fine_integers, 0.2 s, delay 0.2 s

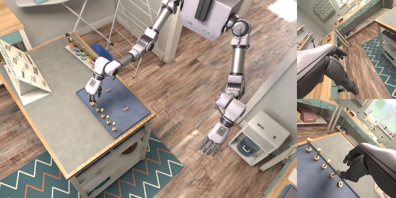R 730 -247 165, 0 1 -100, 100 10 0, 27, tips 15 25 125, 22 67 126, 5 68 125, -11 40 66, -27 38 59. L 592 425 293, 0 0 -100, -100 0 0, 96, tips 15 12 123, 26 -105 124, 5 -106 125, -16 -106 122, -40 -102 103. Base. Camera 1195 406 1292, -49 -30 -82, -62 78 9
72957,-24701,16469,-21069,-23254,-69,2720,1540,2538,12486,2229,6745,12564,500,6773,12538,-1133,4024,6554,-2710,3786,5907,59228,42517,29252,-22217,22212,1,9600,1504,1199,12308,2592,-10544,12443,500,-10620,12530,-1612,-10633,12168,-3972,-10203,10318,0,0,0

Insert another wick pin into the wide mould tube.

72988,-24830,14652,-21067,-23254,-73,2714,1549,2534,12483,2220,6751,12563,500,6779,12535,-1153,4042,6544,-2728,3772,5863,59227,42515,29252,-22216,22212,1,9600,1500,1196,12309,2592,-10541,12444,500,-10617,12531,-1612,-10633,12168,-3972,-10201,10319,6,16,-1
